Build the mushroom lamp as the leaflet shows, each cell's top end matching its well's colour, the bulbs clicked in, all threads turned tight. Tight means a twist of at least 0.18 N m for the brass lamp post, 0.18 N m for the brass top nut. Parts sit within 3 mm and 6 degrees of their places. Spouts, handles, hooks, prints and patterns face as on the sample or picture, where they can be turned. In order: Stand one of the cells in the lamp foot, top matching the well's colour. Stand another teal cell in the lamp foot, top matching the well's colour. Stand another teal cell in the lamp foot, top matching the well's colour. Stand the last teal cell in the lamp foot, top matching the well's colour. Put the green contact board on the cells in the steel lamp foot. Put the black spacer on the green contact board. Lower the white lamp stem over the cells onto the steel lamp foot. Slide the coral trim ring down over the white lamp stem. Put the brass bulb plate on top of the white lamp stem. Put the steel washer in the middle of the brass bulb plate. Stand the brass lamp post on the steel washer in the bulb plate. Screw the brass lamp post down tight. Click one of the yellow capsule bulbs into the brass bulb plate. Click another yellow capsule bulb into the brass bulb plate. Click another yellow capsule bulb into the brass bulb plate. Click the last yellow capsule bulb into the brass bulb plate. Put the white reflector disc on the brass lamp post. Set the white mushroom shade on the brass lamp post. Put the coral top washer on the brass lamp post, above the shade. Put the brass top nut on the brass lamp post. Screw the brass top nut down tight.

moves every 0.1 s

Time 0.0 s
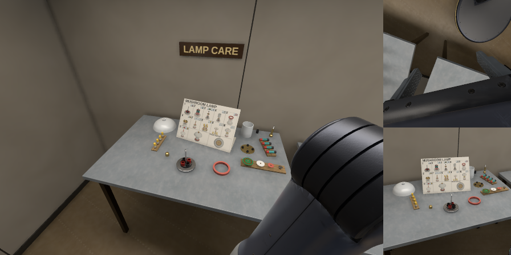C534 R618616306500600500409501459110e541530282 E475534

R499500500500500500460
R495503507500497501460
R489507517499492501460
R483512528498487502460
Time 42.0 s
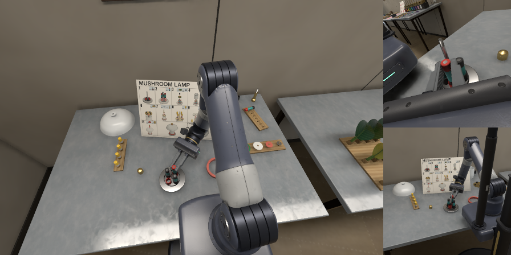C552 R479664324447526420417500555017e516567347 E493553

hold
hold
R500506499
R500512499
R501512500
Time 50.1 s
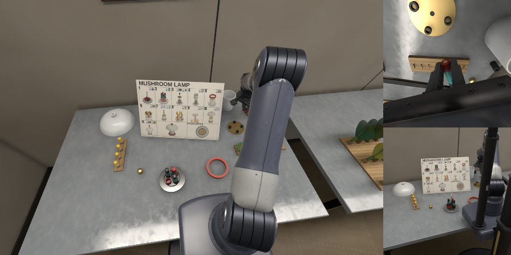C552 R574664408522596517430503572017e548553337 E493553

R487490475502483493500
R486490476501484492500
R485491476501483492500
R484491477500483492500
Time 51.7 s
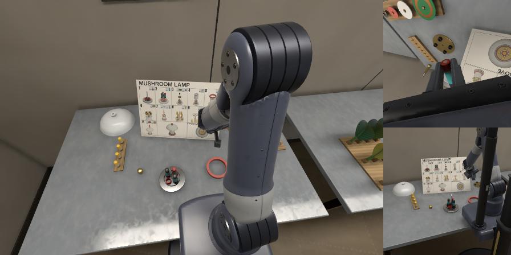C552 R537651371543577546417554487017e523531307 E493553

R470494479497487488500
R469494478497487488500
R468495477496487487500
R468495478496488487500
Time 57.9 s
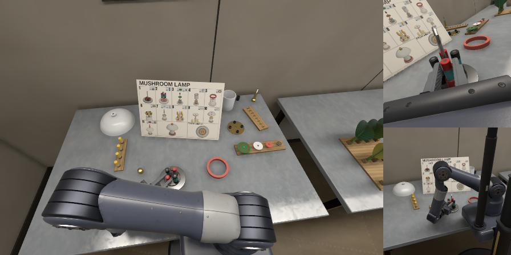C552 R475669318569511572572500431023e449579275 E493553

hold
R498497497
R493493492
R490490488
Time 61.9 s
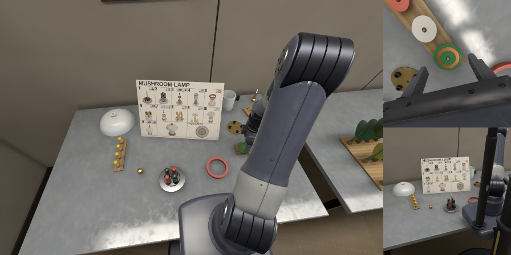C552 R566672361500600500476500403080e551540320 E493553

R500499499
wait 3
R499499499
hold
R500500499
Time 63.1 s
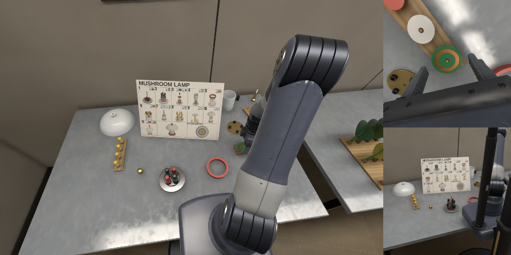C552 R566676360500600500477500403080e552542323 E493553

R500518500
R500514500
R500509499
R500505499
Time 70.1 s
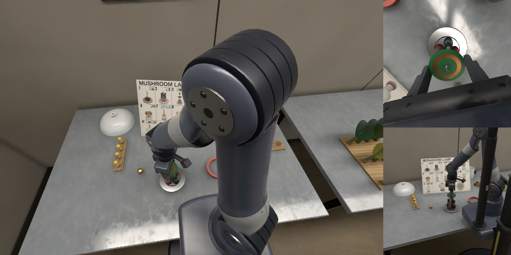C552 R477657322500600500477500403065e511527290 E493553

R502502500
R501501500
hold
hold
R501507500
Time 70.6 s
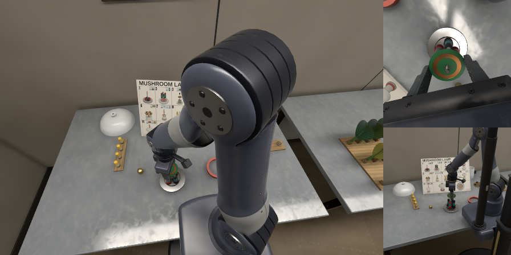C552 R477657322500600500477500403065e511528291 E493553

R501515500
R501517500
R501516500
R501512500
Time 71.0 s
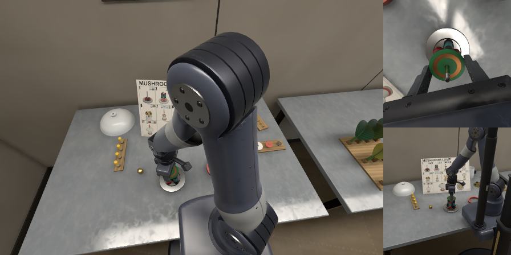C552 R477664322500600500477500403065e506530295 E493553

R501508500
R501504500
hold
hold
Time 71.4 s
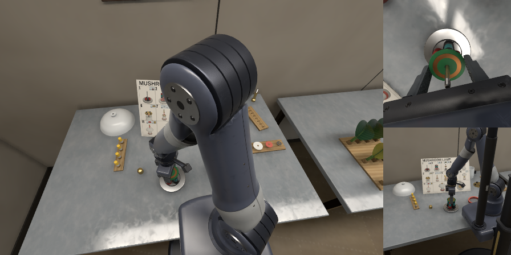C552 R477667322500600500477500403065e504531297 E493553

R501500500500500501510
hold
hold
hold
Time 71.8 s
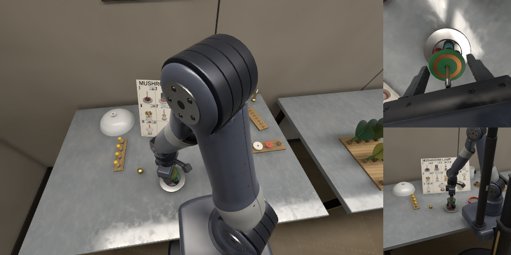C552 R477667322499600500477500403075e504531297 E493553

R501495500
R501485500
R501476500
R501472500
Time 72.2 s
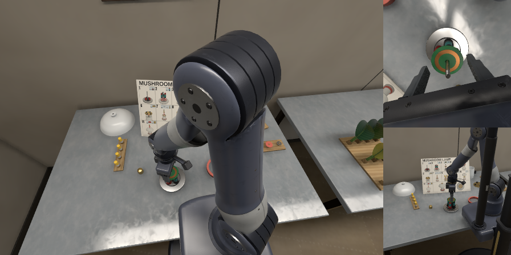C552 R477659322499600500477500403075e508529293 E493553

R505473502501501500500
R514478505502502501500
R526489509503504503500
R538501515504506505500
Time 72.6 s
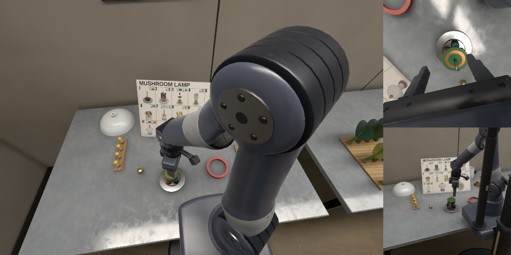C552 R485652325496600504472502404075e518525286 E493553

R546508519505508506500
R548510521505508507500
R548510523505508507500
R545509525505508506500
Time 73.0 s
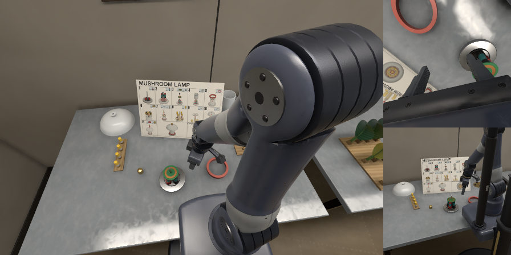C552 R505656334487598512461505408075e526524288 E493553

R543510528505508506500
R543510531505507506500
R542509533504507506500
R541509535504507506500
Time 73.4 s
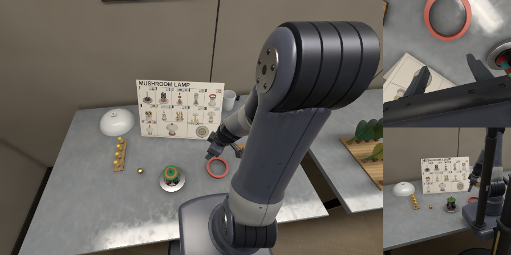C552 R523660347479596519450506414075e533527298 E493553

R539509537504507506500
R537508538504507506500
R535508539504506506500
R534508540503506506500
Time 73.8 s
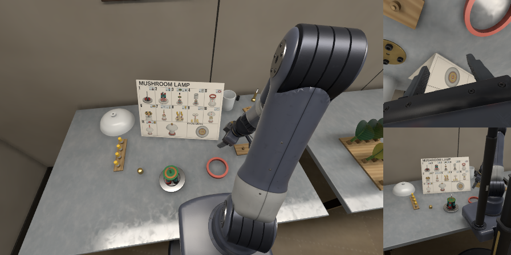C552 R539664364472592527442506419075e544533311 E493553

R534507541503506506500
R533506542503506506500
R532507542503506506500
R531507542503506506500
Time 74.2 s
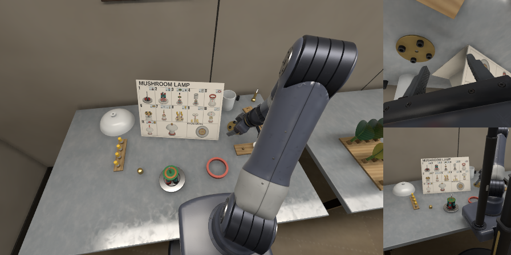C552 R553667382466588532434503425075e554542322 E493553

R528505538502505506500
R524504532502504505500
R516503521502503503500
R506501509501501501500
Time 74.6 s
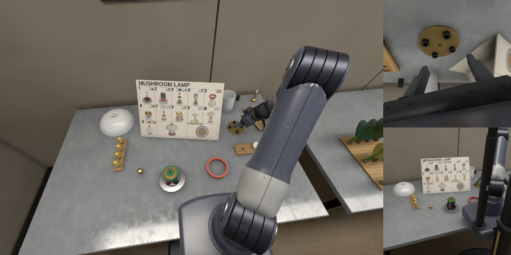C552 R562669393462585536430500428075e562550328 E493553

hold
hold
hold
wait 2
R499499499
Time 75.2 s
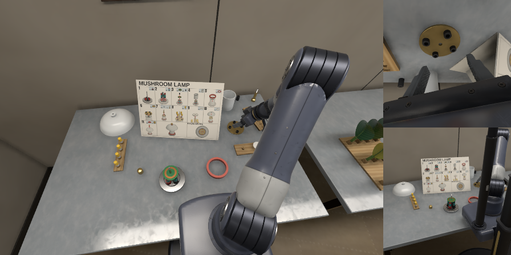C552 R562669394463585536431500428075e562550328 E493553

hold
hold
hold
B504500500
B515499501
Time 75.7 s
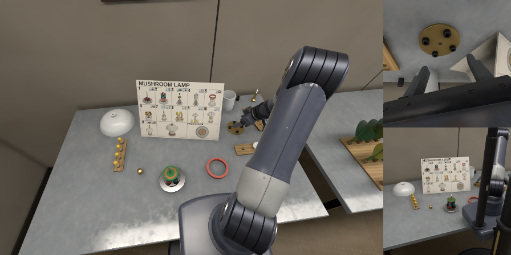C552 R562669394463585536431500428075e562550328 E493553

B527498502
B530497502
B520498501
hold
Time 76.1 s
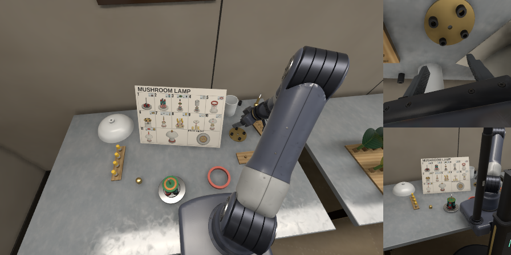C553 R562670393463585536431500428075e562550327 E493553

hold
hold
hold
hold
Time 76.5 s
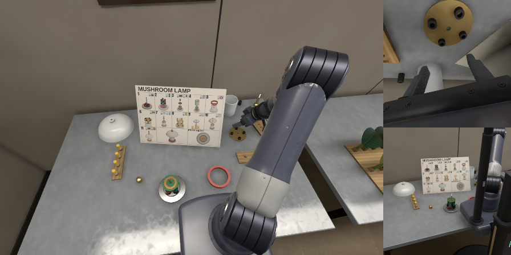C552 R562669394463585536431500428075e562550328 E493553

hold
hold
R503493510500500500461
R506486522
R508480532
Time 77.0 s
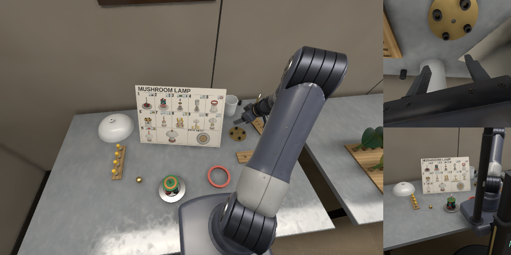C552 R563666398463585536431500428063e561550329 E493553

R509477538
R511476541
R512477543
R512480543
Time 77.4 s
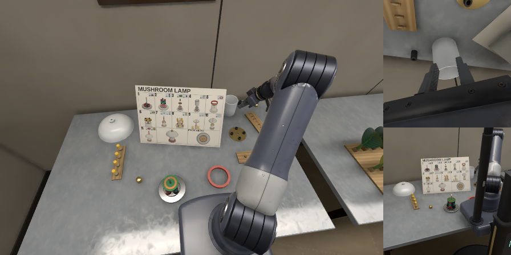C552 R568657416462585536431500428036e562555334 E493553

R511485544
R511494545
R511505543
R510521536
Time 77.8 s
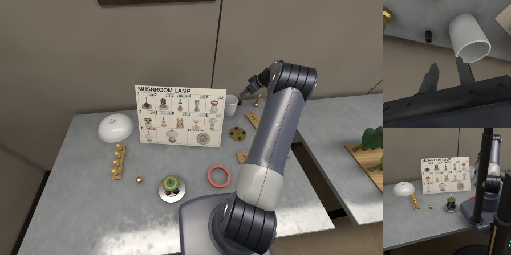C552 R573654435462585536431499428036e564569343 E493553

R508534527
R504535517
R502528509
R501514503
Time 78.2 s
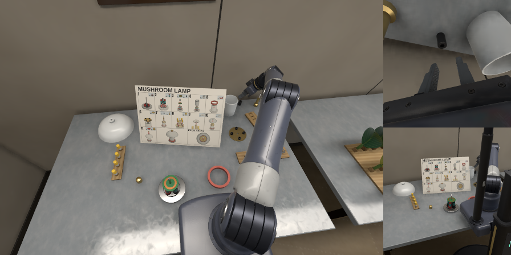C552 R575668444462585536431500428036e566586350 E493553

R501504501
hold
hold
R500508498
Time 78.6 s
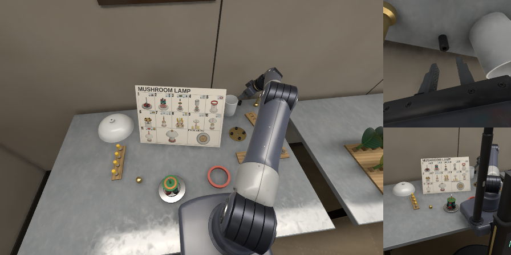C552 R575670444462585536431500428036e567588350 E493553

R500518497
R500524497
R500524498
R500520499
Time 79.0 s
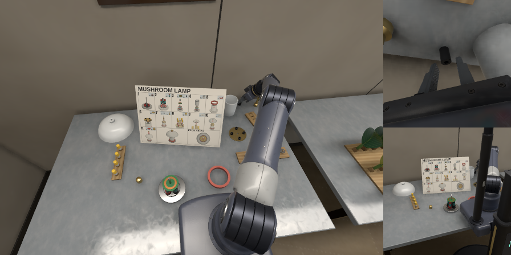C552 R575679443462585536431500428036e567593352 E493553

R500513499
R500505499
hold
hold
hold
